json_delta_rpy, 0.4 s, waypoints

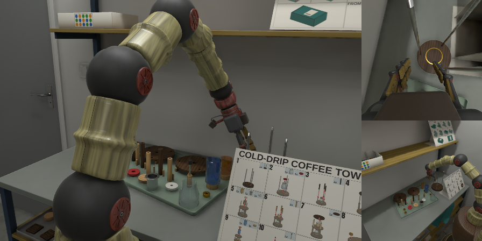R 643 -304 976, -4 -45 -89, -100 10 -1, 67. Base. Camera -361 -225 1397, 94 17 -28, 19 -98 2

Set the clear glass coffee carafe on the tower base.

{"arm": {"position": {"x": -72.6, "y": 137.3, "z": 16.1}, "rotation": {"roll": 18.2, "pitch": -1.6, "yaw": 18.9}}, "base": {"forward": -0.2, "left": 0.1, "turn_left": 0.0}}
